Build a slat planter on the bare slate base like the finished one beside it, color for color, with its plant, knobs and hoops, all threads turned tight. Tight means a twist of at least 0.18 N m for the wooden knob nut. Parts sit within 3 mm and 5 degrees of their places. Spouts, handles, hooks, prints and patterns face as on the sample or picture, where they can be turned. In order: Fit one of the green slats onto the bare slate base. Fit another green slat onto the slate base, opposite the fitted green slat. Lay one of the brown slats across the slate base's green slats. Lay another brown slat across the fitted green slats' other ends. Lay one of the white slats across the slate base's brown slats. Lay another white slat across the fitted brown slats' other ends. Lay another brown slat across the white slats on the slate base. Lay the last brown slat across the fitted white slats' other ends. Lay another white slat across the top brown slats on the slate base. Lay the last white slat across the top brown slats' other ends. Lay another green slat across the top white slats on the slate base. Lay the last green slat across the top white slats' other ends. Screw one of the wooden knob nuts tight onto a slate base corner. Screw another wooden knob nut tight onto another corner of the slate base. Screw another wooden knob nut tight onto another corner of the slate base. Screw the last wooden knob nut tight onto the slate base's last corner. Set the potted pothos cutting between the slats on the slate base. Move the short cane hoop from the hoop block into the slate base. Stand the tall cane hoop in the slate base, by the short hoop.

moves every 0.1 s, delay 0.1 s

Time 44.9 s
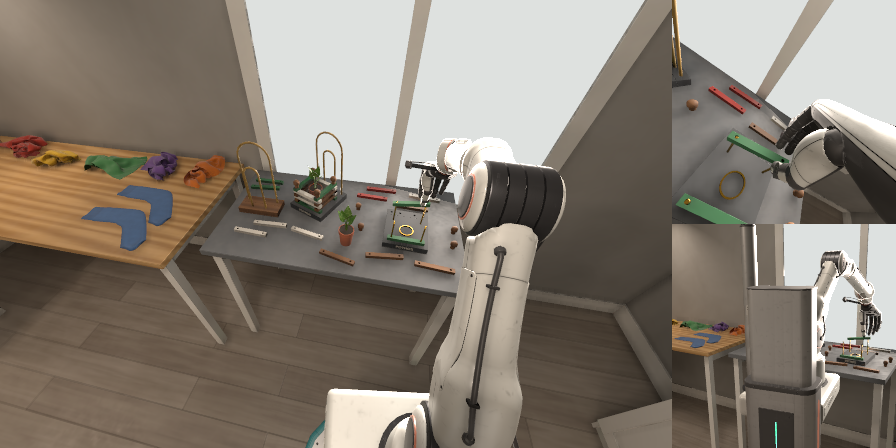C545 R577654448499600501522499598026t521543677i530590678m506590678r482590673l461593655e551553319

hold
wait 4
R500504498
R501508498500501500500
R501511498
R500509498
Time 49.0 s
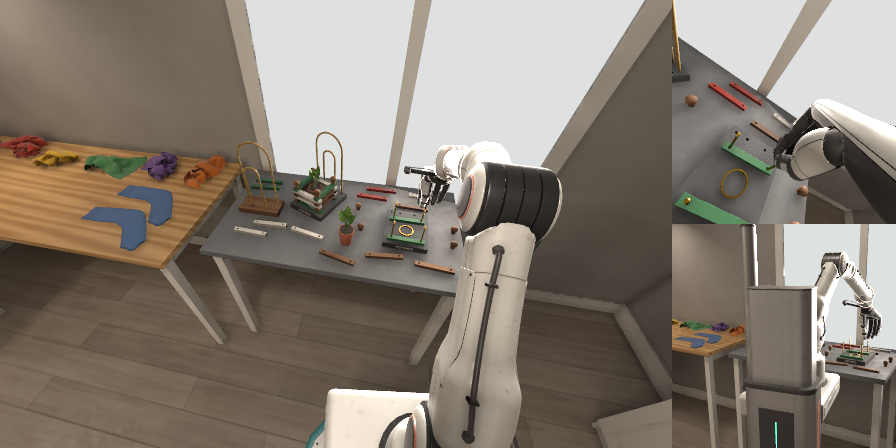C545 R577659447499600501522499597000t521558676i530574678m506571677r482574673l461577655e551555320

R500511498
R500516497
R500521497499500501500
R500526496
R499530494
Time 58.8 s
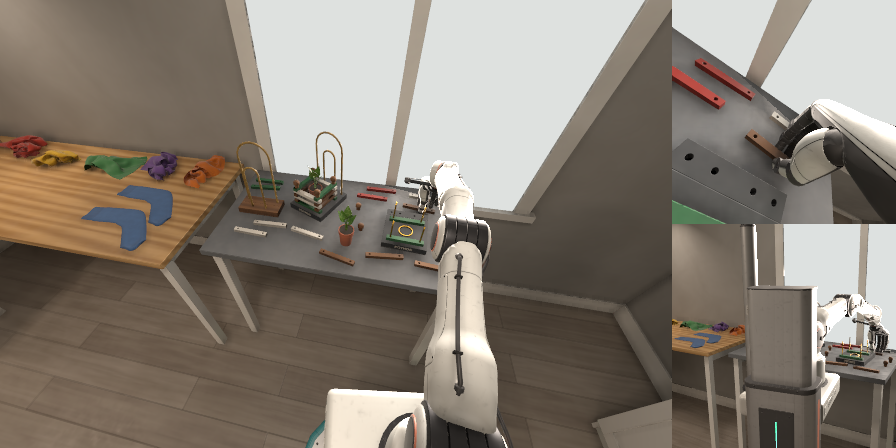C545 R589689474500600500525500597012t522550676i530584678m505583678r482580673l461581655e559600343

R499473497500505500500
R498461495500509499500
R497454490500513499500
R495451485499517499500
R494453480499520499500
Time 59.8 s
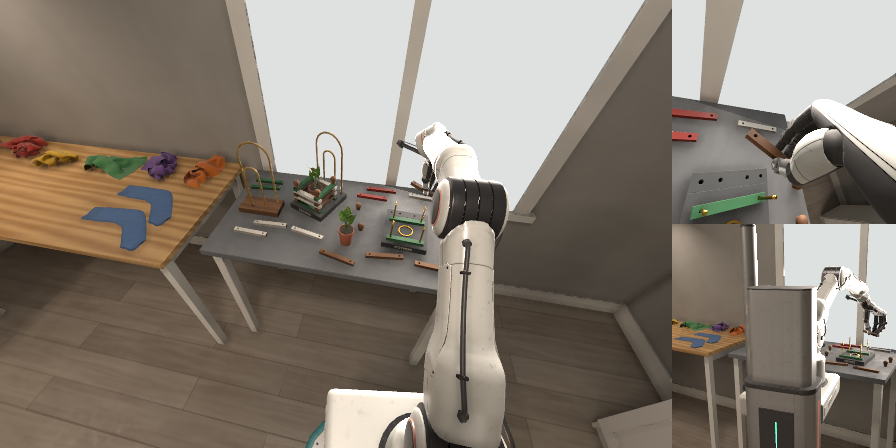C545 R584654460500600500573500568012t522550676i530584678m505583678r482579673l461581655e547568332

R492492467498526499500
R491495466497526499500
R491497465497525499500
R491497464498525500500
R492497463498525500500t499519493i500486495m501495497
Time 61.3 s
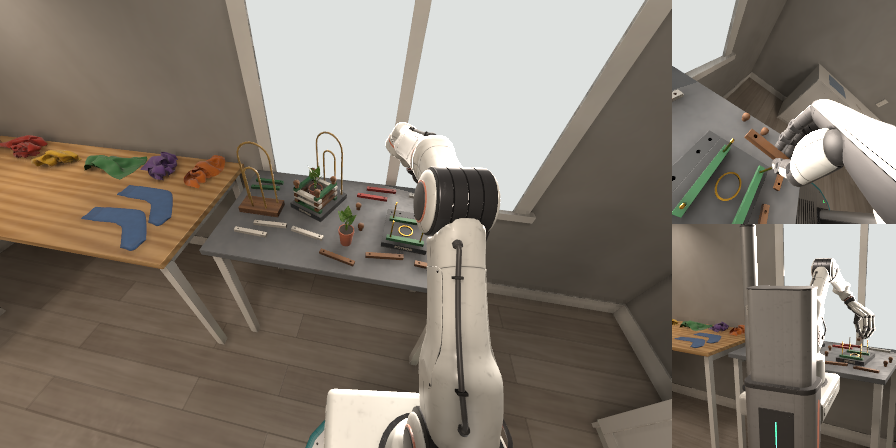C545 R576652422499600497597500475012t522550676i530584678m506583677r482578672l461581655e538560328

Rt499520494r500499500
hold
hold
hold
hold
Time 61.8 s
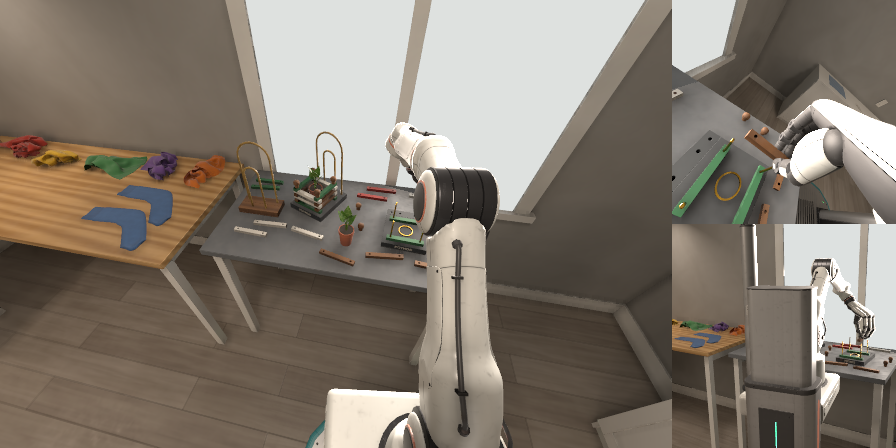C545 R575652422499600497597500475012t521550676i530584678m506583678r482578672l461581655e538561328

hold
R501499504498499500500
R502499509496499499500
R502500513495498499500
R502500514494498499500
R502500513494498499500
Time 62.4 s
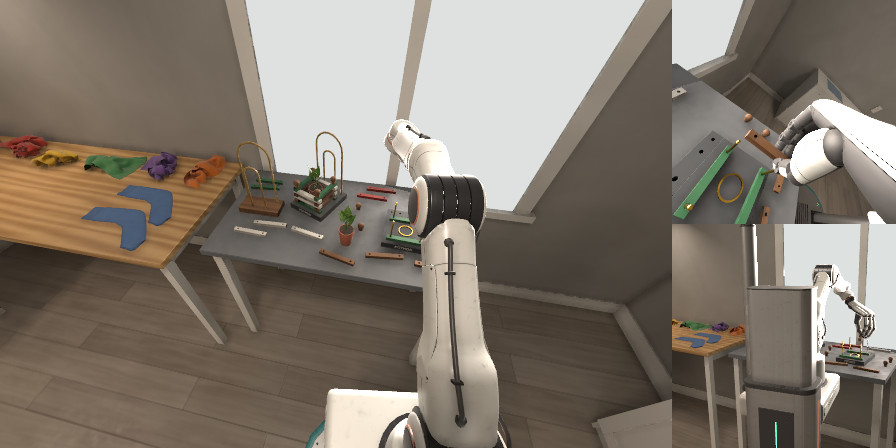C545 R576652427500600490597497477012t521550676i530584678m506583678r482578672l461581655e539567332

R501501510496498499500
R501500505498499499500
hold
R500499499
hold
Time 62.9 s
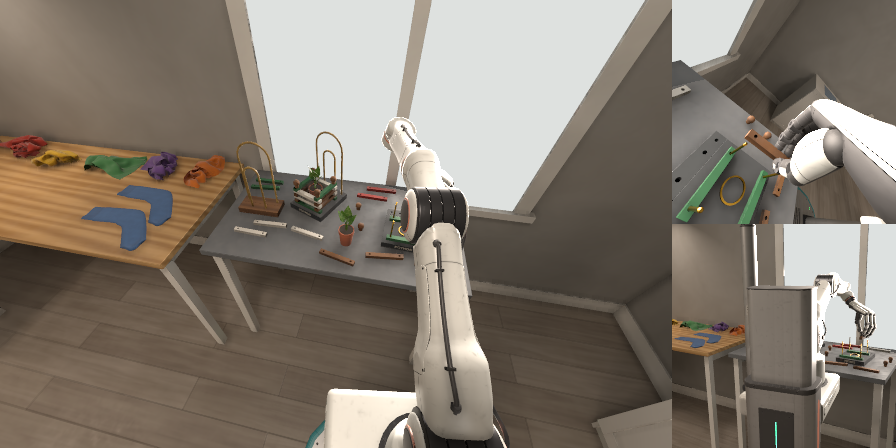C545 R577653430502599484598495479012t521550676i530584678m506583678r482578672l461581655e538578339

hold
Rt501520493m500493497
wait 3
R499503499
R498508499
R499510499
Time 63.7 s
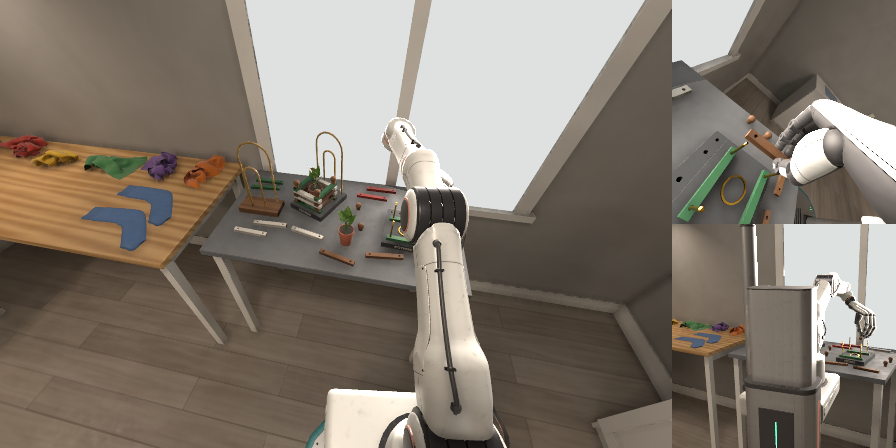C545 R576654430502599484598495479012t521550676i530584678m505583678r482577672l461581655e538578339

R500508499
R500507499
R500507499
R500507499
R500506499
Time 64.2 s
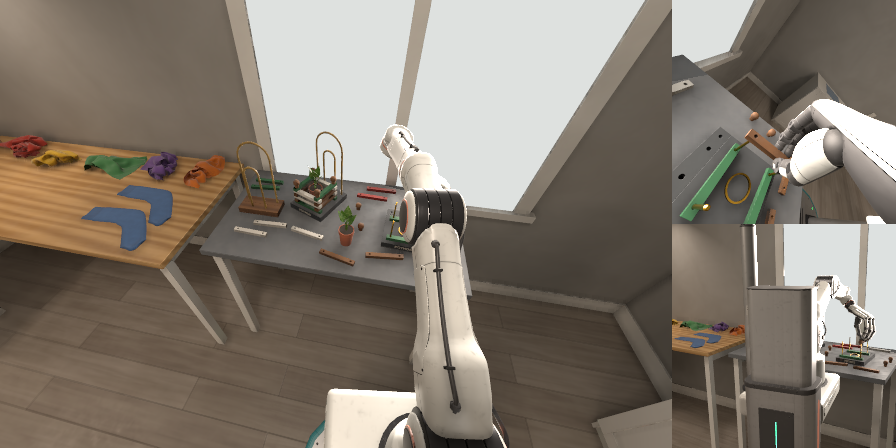C545 R576658430502599484598495479012t521550676i530584678m505583678r482577672l461581655e538579340

hold
R500502499
hold
hold
hold
R500504499
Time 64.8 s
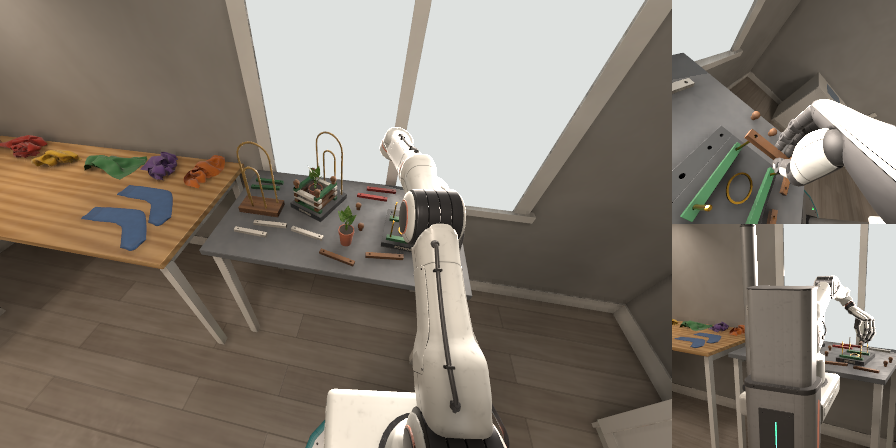C545 R576660430502599484598495479012t521550676i530584678m505583678r482578672l461581655e538580340

R500510499t502519494i499487496
R500519498501500500500
R499528498502500500500i499487495r500501501
R498540498503501500500t502521493i499488496m501495498r500501501
R498551497i499489496r501503502
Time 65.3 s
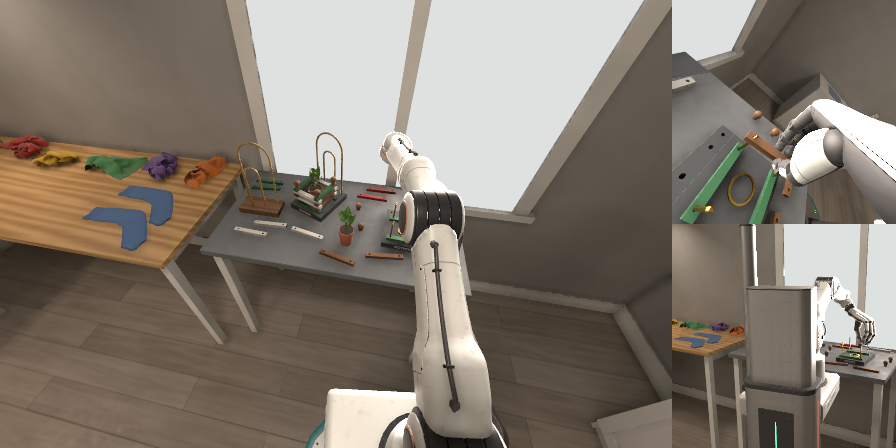C545 R577663431503599485598494480012t521549677i530583678m505582677r482577669l461581655e538581341

R497555497502502500500t502521493i499491497m500497499r501507505
R500533500t501518494r500501501
R500499500
R500497499503500500500t502519494i499488496m501493497r500499500
hold
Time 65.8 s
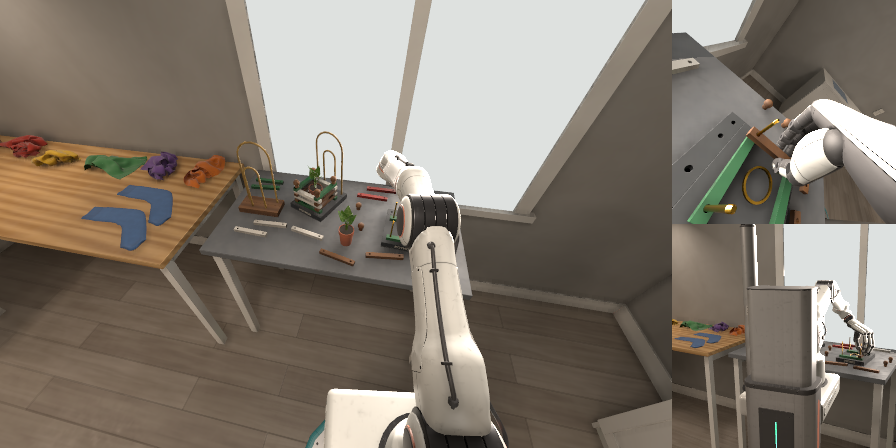C545 R576679430503599486598494479013t521550676i530584678m505584678r482581672l461581655e538584342

Ri500487496r500499500
Rt501515496i500490497m500495498
Rt500505499i500497499m500498499r500499500
Rt500499500i499501500m500501500r500501500
Ri500502500m500502500r500502500l500502500
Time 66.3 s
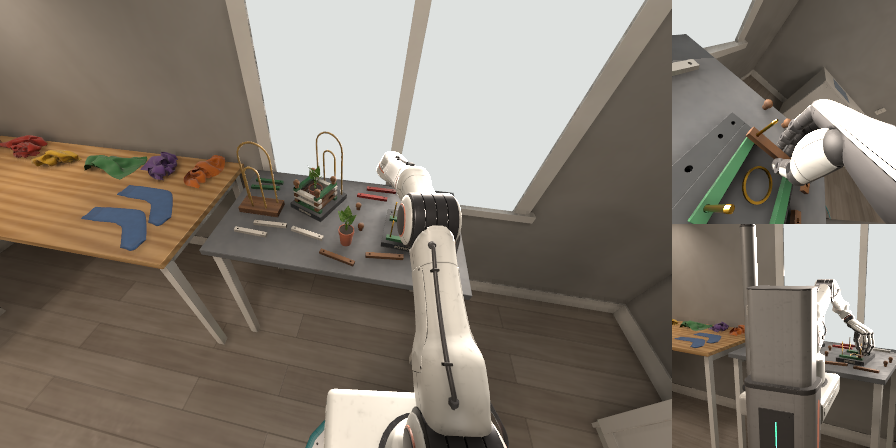C545 R576679430503599488598495478015t521549677i529585679m506584678r482581672l461581655e538583341

Rt500499500i500502500m500502500r500503500l500503500
Rt500498500i500502500m500502500r500503500l500504500
Rt500495500i500504500m500504500r500507500l500506500
Rl500509500
Rt500497500r500505500l500508500
hold
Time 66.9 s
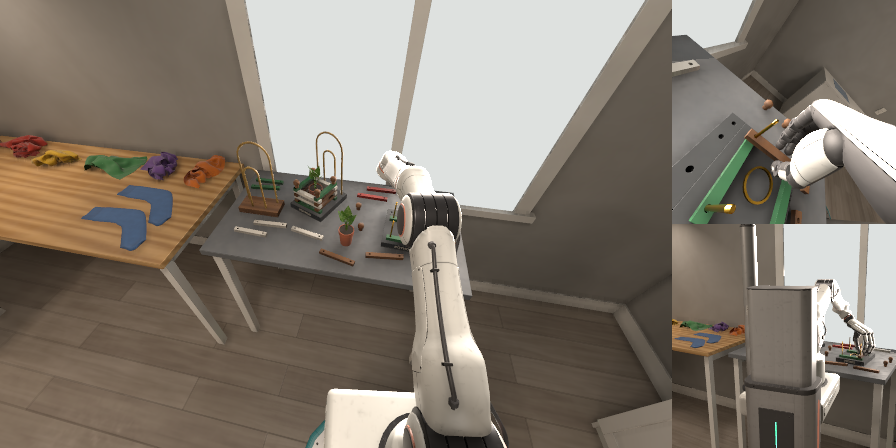C545 R576679430503599488598495479022t521545677i529589679m506588678r482587672l461587655e538583341

hold
hold
Rr500501501
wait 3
R500498499
R500493499
R500485499502500500500
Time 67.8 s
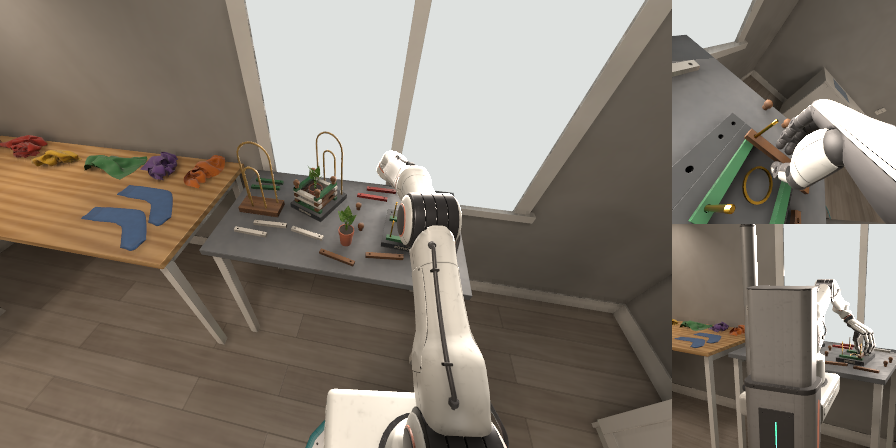C545 R576679430503599488598495478026t521543677i530590679m506590678r482591673l461593656e538583341

R500473498504501501500
R501462497506501501500
R501456497507501501500
R500458497506502502500
R500469498504502501500
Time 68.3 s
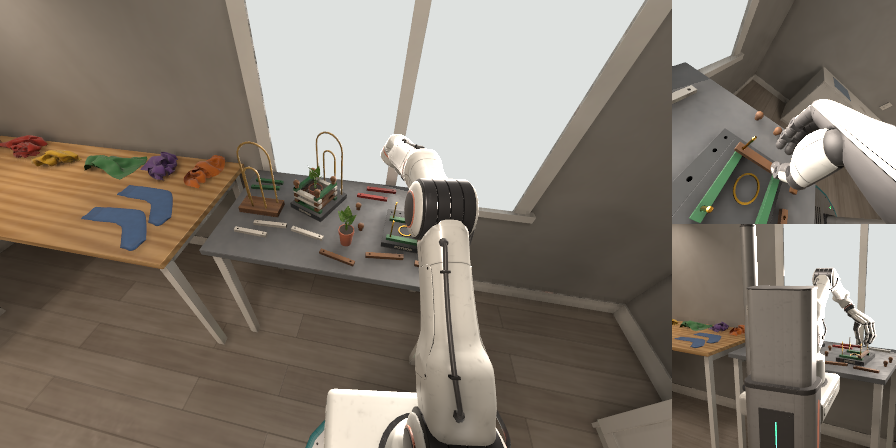C545 R576661430501600498597498476026t521543677i530590679m506590678r482591673l461593656e538571335

R500482499503501501500
R500492499
hold
R500500499
hold
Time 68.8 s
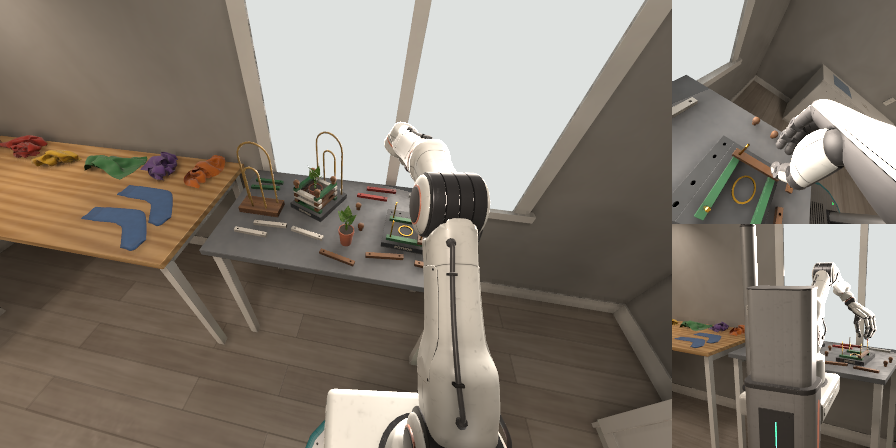C545 R576654430500600502597501475026t521543677i530590679m506590678r482591673l461593656e538565331

hold
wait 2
R498497495500503500500
R495494491500507500500
R489496483500513500500
R483501475500518500500
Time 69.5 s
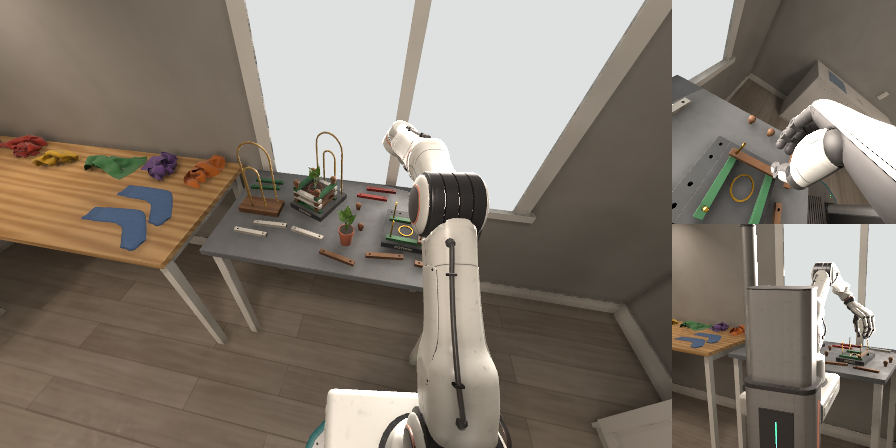C545 R575653428500600502595501470026t521543677i530590679m506590678r482591673l461593656e538565331

R476506472499522500500
R471509472499525500500
R467514475499526500500
R466515479499526500500
R464516484498525501500
